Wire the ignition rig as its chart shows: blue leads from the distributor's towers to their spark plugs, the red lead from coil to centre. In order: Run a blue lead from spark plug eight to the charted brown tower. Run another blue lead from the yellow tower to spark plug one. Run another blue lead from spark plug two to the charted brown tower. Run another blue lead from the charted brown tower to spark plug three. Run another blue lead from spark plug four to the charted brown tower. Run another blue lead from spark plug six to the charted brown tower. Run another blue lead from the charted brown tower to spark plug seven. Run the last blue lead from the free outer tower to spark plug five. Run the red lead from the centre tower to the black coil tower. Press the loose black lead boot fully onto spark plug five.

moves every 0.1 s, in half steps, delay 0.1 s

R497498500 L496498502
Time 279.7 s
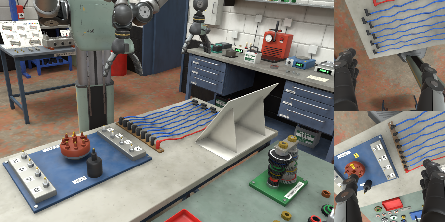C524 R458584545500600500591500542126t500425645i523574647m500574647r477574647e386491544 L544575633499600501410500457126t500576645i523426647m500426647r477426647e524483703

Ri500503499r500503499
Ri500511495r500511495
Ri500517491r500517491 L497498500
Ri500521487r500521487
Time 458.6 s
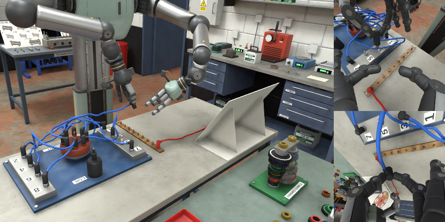C524 R469613533534594497465516592009t500486644i523585643m500513646r477584643e382524503 L496618546428569503513510599032t500526629i523404634m500477631r477399631e545537615

R489500463524576522500 L560516544478528431500i500495496
R487506456521576527500i500497501r500496502 L558516543480532427500i500496497r500499499e516444519
R482518441513562534500i500496502r500496502 L559518541484534428500e507448500
R480532430508542537500i500495502e569484514 L562520541490532434500e500474493
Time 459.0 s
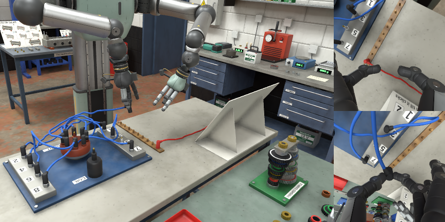C524 R466615523513599498517500599009t500486644i523582643m500513646r477580644e390523504 L510623555473596501542511590030t500525629i523397629m500477631r477399631e550525621

R486552444505522528500i500495502e561494514 L555518536494526449500r500498498e500476497
R491566467501506513500 L543514530497516466500e499484494
R494566488 L520506517500508483500
R494554498 L503500507
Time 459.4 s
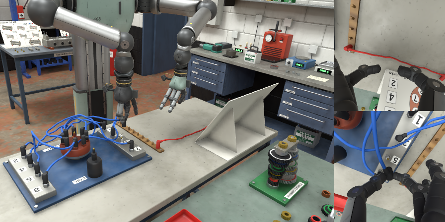C524 R464628514499600501527500596009t500486644i523578645m500513646r477578645e398525506 L521626561500600500555500583030t500525629i523397629m500477631r477399631e550522621

R496530502 L496498502
hold
hold
hold
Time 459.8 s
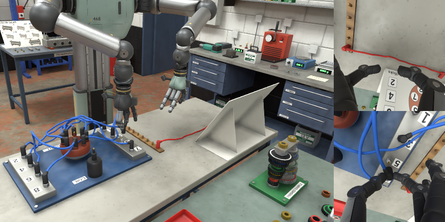C524 R463632514500600500526500596009t500486644i523578645m500513646r477578645e398528506 L521626561500600500556500583030t500525629i523397629m500477631r477399631e550522621

hold
R499498502
R494506501
R489520502506500499500
R486530502507500497500
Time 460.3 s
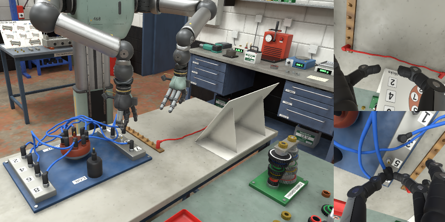C524 R463633514500600500526500597009t500486644i523578645m500513646r477578645e398529506 L521626561500600500556500583030t500525629i523397629m500477631r477399631e550522621

R489532502504500498500
R494530501
R497530500
R499530502
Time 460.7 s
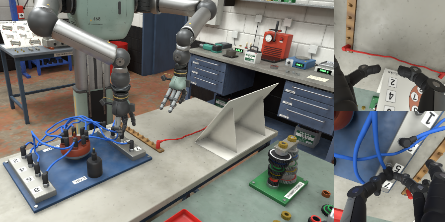C524 R461641514501600503526496596009t500486644i523578645m500513646r477578645e397533507 L521626561500600500556500583030t500525629i523397629m500477631r477399631e550522621

R497530500
R496530502
hold
R494526501502500501500
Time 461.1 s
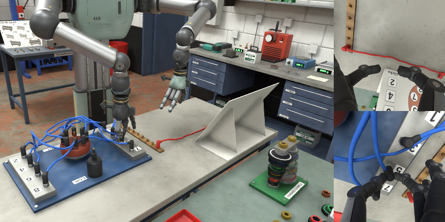C524 R462643514501600503526497596009t500487643i523578645m500514646r477578645e398535507 L520626562500600500556500583030t500525629i523397629m500477631r477399631e550522621

hold
R494516501
R493502503
R496494502
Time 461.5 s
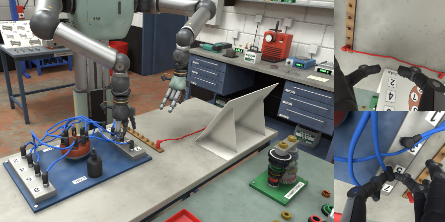C524 R462643514501600504526496596009t500488642i523578645m500514646r477578645e397535507 L521626561500600500556500583030t500525629i523397629m500477631r477399631e550522620

R496494502
hold
hold
R497506500
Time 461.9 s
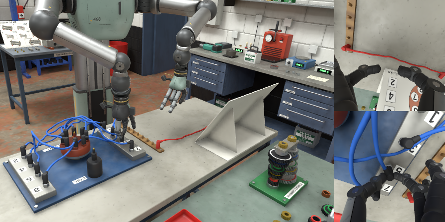C524 R462643514501600504526496596009t500487643i523578645m500514646r477578645e397534507 L521626561500600500556500583030t500525629i523397629m500477631r477399631e550522621

R497516500
R497524500
R496532502
R496530502
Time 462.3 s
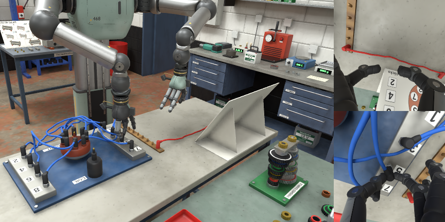C524 R462643514501600503527496596009t500487643i523578645m500514646r477578645e397535507 L521626562500600500556500583030t500525629i523397629m500477631r477399631e550522621

hold
hold
hold
hold
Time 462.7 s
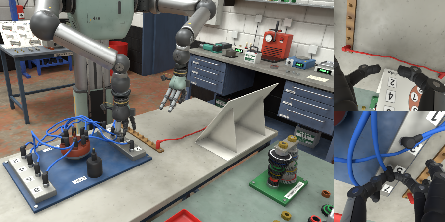C524 R462644514501600503526496596009t500488642i523578645m500515646r477578645e398535507 L520626561500600500556500583030t500525629i523397629m500477631r477399631e550522620

R495516504
R495506504
R496498502
R496490502
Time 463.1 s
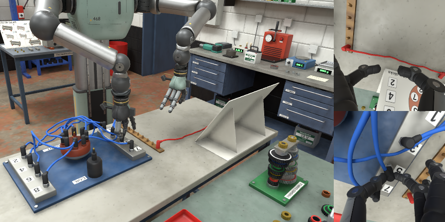C524 R462643514501600504526496596009t500487643i523578645m500514646r477578645e397535507 L521626561500600500556500583030t500525629i523397629m500477631r477399631e550522621

R496490502
hold
hold
hold
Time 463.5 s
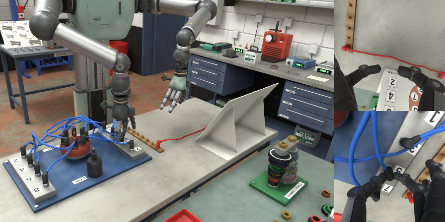C524 R462643514501600504526496596009t500487643i523578645m500514646r477578645e397535507 L521626561500600500556500583030t500525629i523397629m500477631r477399631e550522621

hold
R497496500t500512495m500480491 L519506515498502499500
R497498500t500500499m500499500 L541512529
Rt500499500m500501500 L565520543500506500500
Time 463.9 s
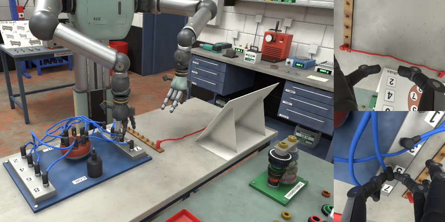C524 R461643514501600504526496596011t500486644i523578645m500515647r477578645e397535507 L525627564500600500556500583030t500525629i523397629m500477631r477399631e552522625

R499496502t500499500 L584526551500508500500
R499476502t500499500m500500499 L596528558500510500500e518502559
R499450502500496500500t500499500 L598528559500512500500e514500561
R500420503500474500500t500495500i500502499m500504499r500502499 L595526559498514499500e511506554
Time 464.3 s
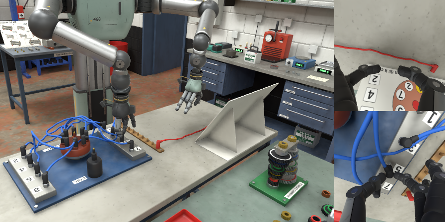C524 R462638514501600504525496597014t500484644i523578645m500516646r477578645e396532506 L546633576500600500563500578030t500525629i523397629m500477631r477399631e556523639

R511402505498450499500t500493501i500512494m500507500r500513493 L596528562498514499500e508508547
R538420512497434498500t500493501i500517491r500516491 L599528561500514500500e504508539
R566448517498426499500i500514492r500515491 L598530559500512500500e501508530
R582476518498422499500i500512491r500512491 L593540555500510497500e500516517
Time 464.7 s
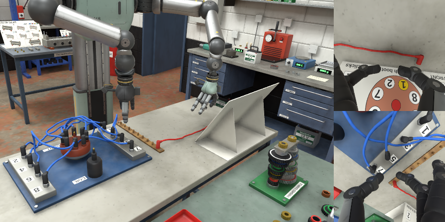C524 R470621516501600502479498598026t500478644i523593637m500522646r477592638e403519507 L567640589499600500570501571030t500525629i523397629m500477631r477399631e557524649

R584500520498424499500t500498500i500508493r500510492 L579546548500508497500e499520502
R582512518497422498500i500508494 L565554540
R578522518497422498500 L551558531498502499500
R566544517498424499500 L536552525
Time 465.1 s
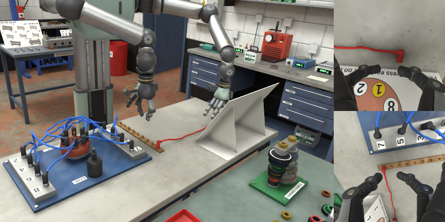C524 R489623520500600501428499570029t500476645i523602630m500523647r477602630e422518517 L583652598499600500573501568030t500525629i523397629m500477631r477399631e556530649

R557566516498428499500i500501499r500501499 L523538519
R539582510497442498500 L510518510501500498500
R523586506497458498500 L500504503
R509574504498478499500
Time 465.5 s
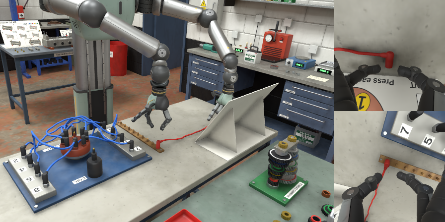C524 R499640522499600500405499532029t500476645i523602629m500523647r477602629e435528529 L587658600500600500573500568030t500525629i523397629m500477631r477399631e556534647

R503554502500494497500e515554528
R499526502
R496508502
hold
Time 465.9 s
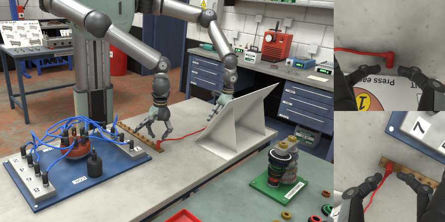C524 R500647522500600500404500529029t500476645i523603629m500523647r477602629e437535532 L587658600500600500573500568030t500525629i523397629m500477631r477399631e556534647

hold
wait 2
R493498500 L496496499
L494496498
R494498498
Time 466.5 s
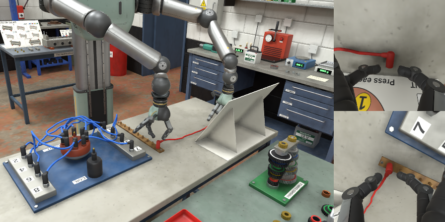C524 R500647522500600500404500529029t500476645i523603629m500523647r477602629e437534531 L587658600500600500573500568030t500525629i523397629m500477631r477399631e556534647

R496498499
hold
hold
R496512502500498500500t500503500m500497500 L499508502t500497500m500504500r500498498
R498524503t500504500m500495500 L500518500t500495500m500505500
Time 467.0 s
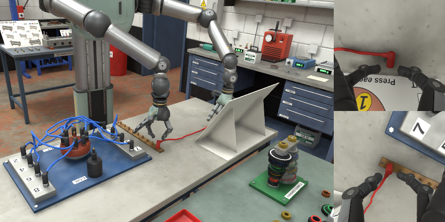C524 R500647522500600500404501529029t500476645i523603629m500523647r477602629e437535532 L587658600500600500573500568030t500524629i523397629m500477631r477399631e555534646

R498526503500498500500e511536522 L500524500498502499500m500505500
R496522502t500504500m500495500e508536520 L499522502t500496500m500505500
R494516501t500504500m500495500 L498514503m500505500
R496508502500500500500t500504500m500495500 L496506499t500497500m500505500
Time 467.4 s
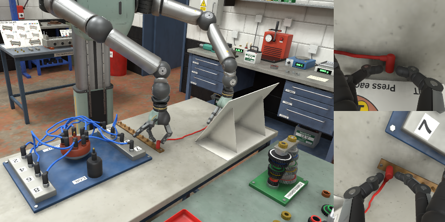C524 R500653522500600500404500528020t500480644i523603629m500518647r477602629e437540534 L587663600500600500574500567021t500520629i523397629m500482631r477400631e555537645

Rt500504500m500495500 Lt500497500m500505500
Rt500504500m500499500 Lt500496499m500505500
Rt500507497i500498502m500487494r500498502 Lt500496499m500505500
Rt500516493i500494505m500474486r500494505 Lt500500499m500501499
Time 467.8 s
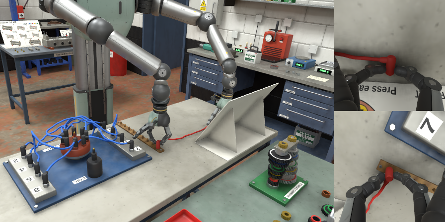C524 R500654522500600500404500528014t500484645i523603629m500515647r477602629e438541535 L587664599500600499574500567012t500517630i523397629m500488631r477400631e554538644

Rt500522488m500464478 Lt500497498i500501501m500506496r500499499
Ri500494505r500494505 Lt500494495i500504504m500512492r500502502
R494496501t500522489i500494505m500466480r500494505 L498496503t500491494i500508506m500515490r500505504
R494478501i500494505r500494505 L496476502i500507506m500515491r500507505
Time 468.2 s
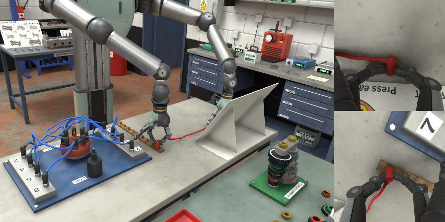C524 R500654522500600500404500528010t500485644i523597634m500513646r477597634e438542535 L587664599500600499574500567010t500517629i523398630m500489630r477401632e554538644

R493452500i500493505r500493505 L493450500t500490495i500506505m500516491r500507505
R483428496500498500500 L474424489i500507505r500507505
R473408493 L452404481r500507504
R458398490500496500500i500496502r500498501 L436394473504496505500m500517490r500507504e508442510
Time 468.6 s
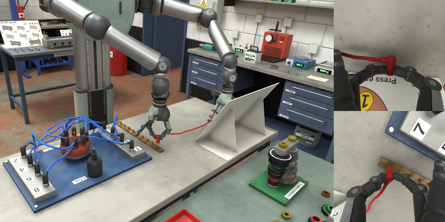C524 R499643522500600500404500527010t500485644i523589640m500513646r477589640e433531526 L584652598500600499574500567010t500516629i523408638m500489631r477410639e557529651

R446398487502492501500i500496502r500497502 L430396468506492512500i500505503
R431414481502490501500i500496502 L421406462511488520500i500506503r500505503
R414434477502490501500i500495502r500497502 L413420457512482528500i500506503r500505503
R399458473502490501500i500495502r500499500 L403440450514478532500t500490494i500505503
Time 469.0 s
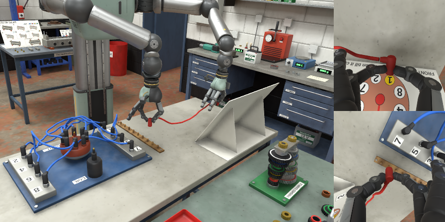C524 R488624519500600499403500522010t500485644i523585642m500513646r477587641e422519517 L570633592493600503570503572009t500516629i523413641m500489631r477416642e557521651

R387470470500488500500i500495502r500501499 L391458446516476536500i500505503r500502501
R381482468500488500500i500496502r500500499e395472461 L385478444519474540500
R384488470502488501500r500497501e400478472 L387490445517472541500i500502501e481512416
R382490469502488501500e400484476 L387496445519472543500e475518417
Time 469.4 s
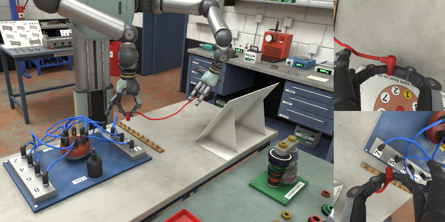C524 R462617512500600499401500513010t500485644i523579644m500513646r477585642e393510505 L545623579463592511551510585009t500516629i523420645m500489631r477420644e555522634

R382490469502490501500r500494503 L391496446517472541500e476532427
R382492469502490501500 L389500449517472541500e474544440
R385490469500490500500 L389498449517472539500e475542448
R390492472500494500500 L387498448515474538500e475548456
